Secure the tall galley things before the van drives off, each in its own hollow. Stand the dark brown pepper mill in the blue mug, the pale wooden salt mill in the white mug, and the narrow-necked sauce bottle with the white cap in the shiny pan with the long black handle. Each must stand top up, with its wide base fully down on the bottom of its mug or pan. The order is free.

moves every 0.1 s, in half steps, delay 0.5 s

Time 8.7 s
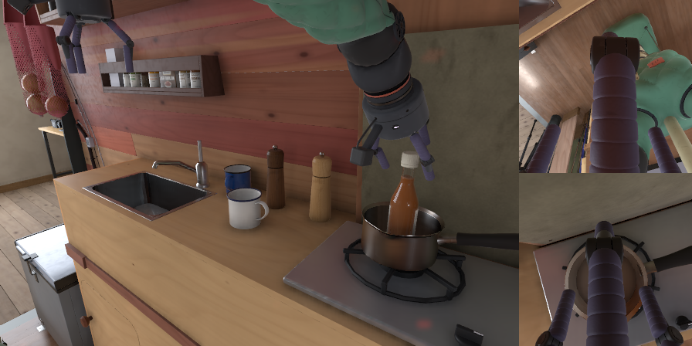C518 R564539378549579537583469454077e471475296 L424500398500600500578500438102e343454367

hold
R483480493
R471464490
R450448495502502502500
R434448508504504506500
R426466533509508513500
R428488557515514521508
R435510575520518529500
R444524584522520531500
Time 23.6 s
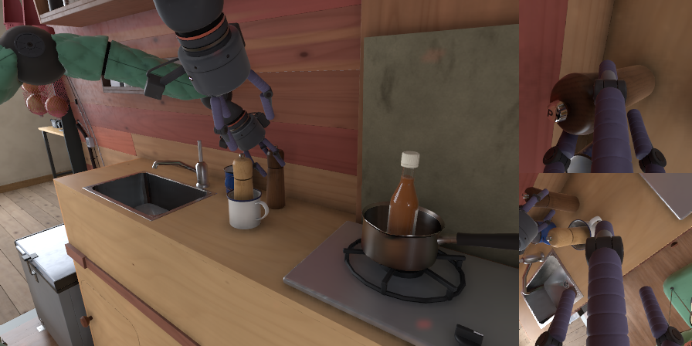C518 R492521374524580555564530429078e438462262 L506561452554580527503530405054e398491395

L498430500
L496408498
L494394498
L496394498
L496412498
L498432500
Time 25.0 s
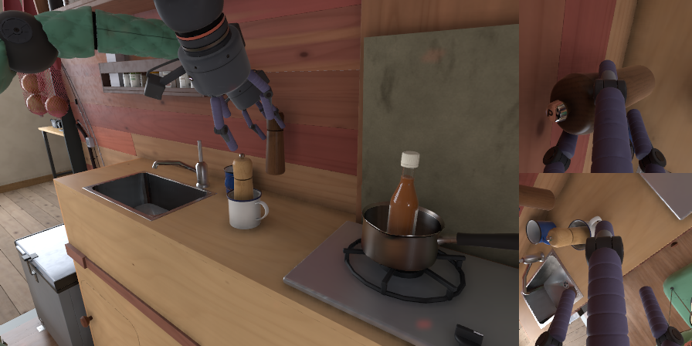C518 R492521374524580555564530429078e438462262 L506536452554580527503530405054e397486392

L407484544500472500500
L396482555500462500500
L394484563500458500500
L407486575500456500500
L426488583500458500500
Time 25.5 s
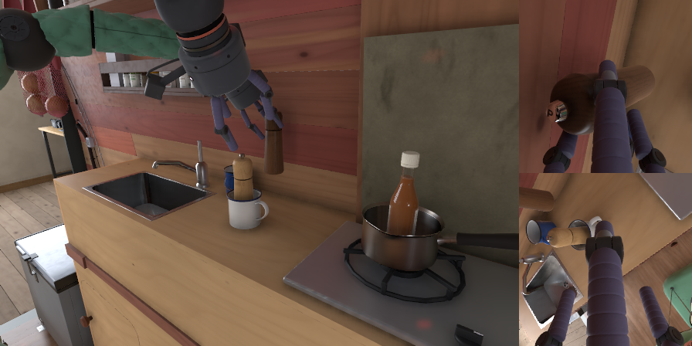C518 R492521374524580555564530429078e438462262 L503536454553580528505530405054e393483392

L451500580500462500500
L475514570500468500500
L489542549502474500500
L496564532502480500500
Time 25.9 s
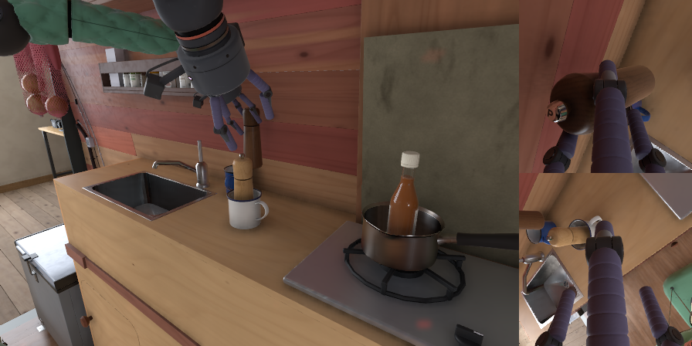C518 R492521373524580555564530429078e438462262 L486533463546580539526530408054e383478393

L497582514
L498588504
L496586500
L496578498
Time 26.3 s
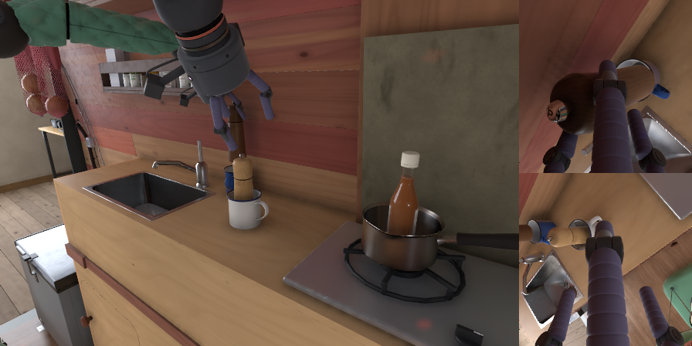C518 R492521374524580555564530429078e438462262 L478535477537580547545529415054e385482397

L498562498500500500500
L498544496
L498524498
L496514498500500500524
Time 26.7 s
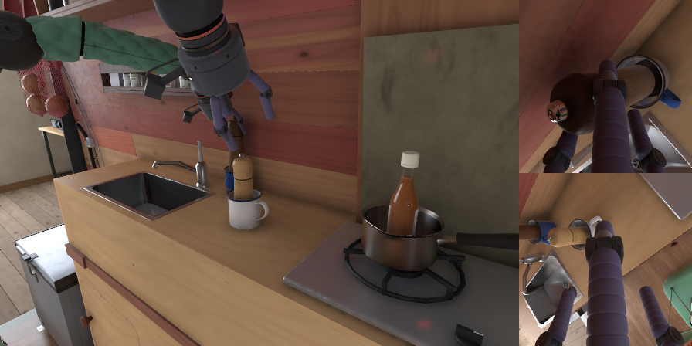C518 R492521374524580555564530429078e438462262 L478549480534580550550530419054e387486399

hold
L496500498
hold
hold
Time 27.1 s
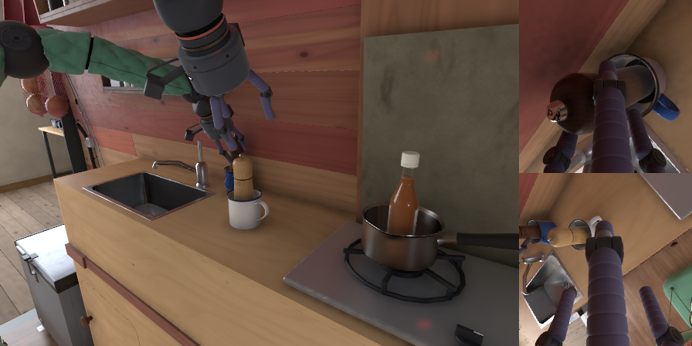C518 R492521374524580555564530429078e438462262 L478560480533580550550530419054e388489401

hold
hold
L498496498
hold
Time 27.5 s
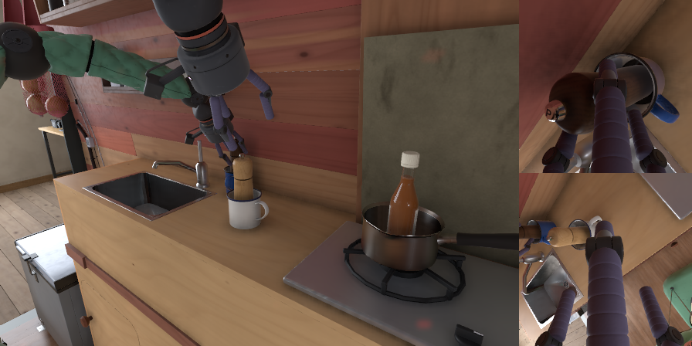C518 R492521374524580555564530429078e438462262 L478561480534580550550530419067e388489401

hold
L491480489
L482460475
L469430456
L458414439
L453410429
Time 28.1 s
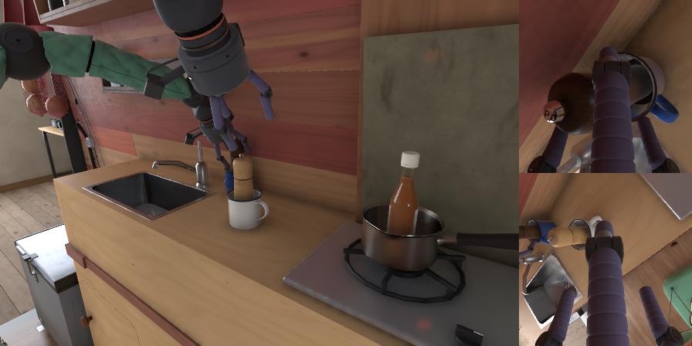C518 R492521374524580555564530429078e438462262 L478561480533580550550530419078e388489401

L449424425
L446458419
L442490416
L449518423e454460473
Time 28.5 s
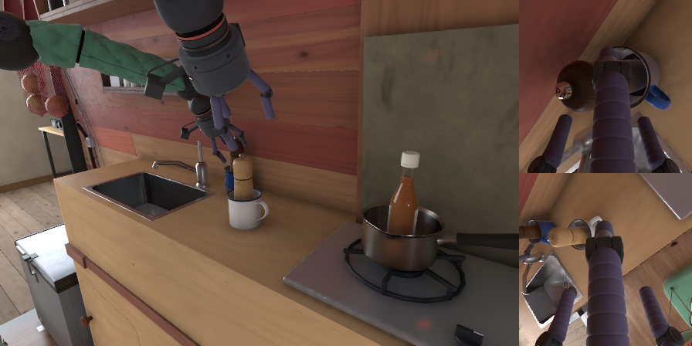C518 R492521374524580555564530429078e438462262 L474552474534579551550530419078e382482397

L460526441e469474482
L476522466
hold
hold
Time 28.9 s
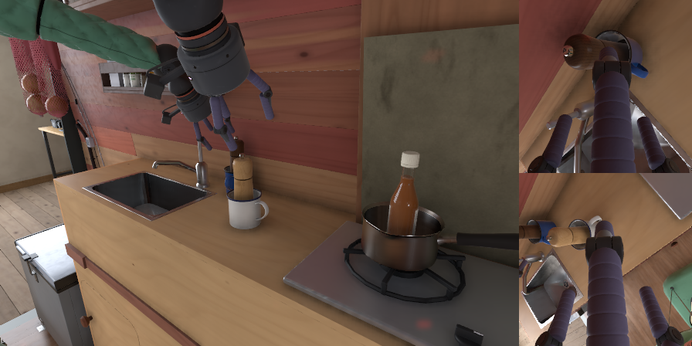C518 R492521374524580555564530429078e438462262 L466543461534579551550530419078e371471389

hold
hold
hold
hold
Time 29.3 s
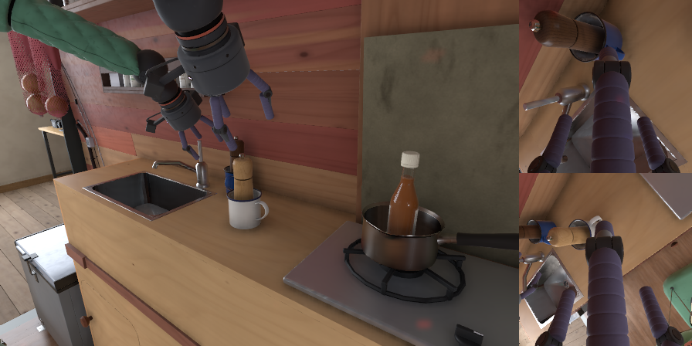C518 R492521374524580555564530429078e438462263 L461547453534579551550530419078e367467386

hold
hold
hold
hold
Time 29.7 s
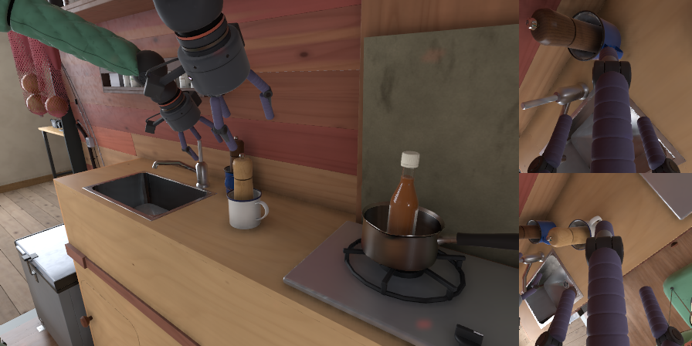C518 R492521374524580555564530429078e438462262 L461547453533580550550530419078e367467386

hold
hold
hold
hold
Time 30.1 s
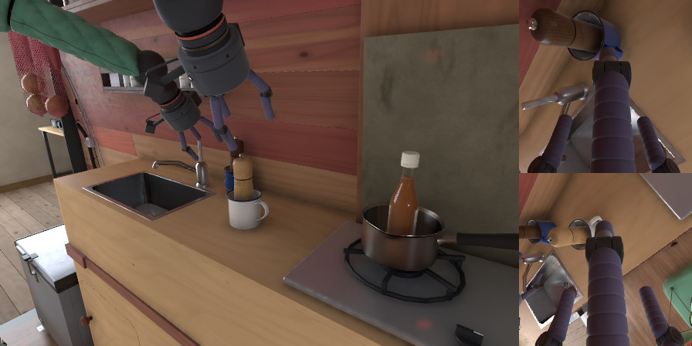C518 R492521374524580555564530429078e438462262 L461547453533580550550530419078e367467386

done
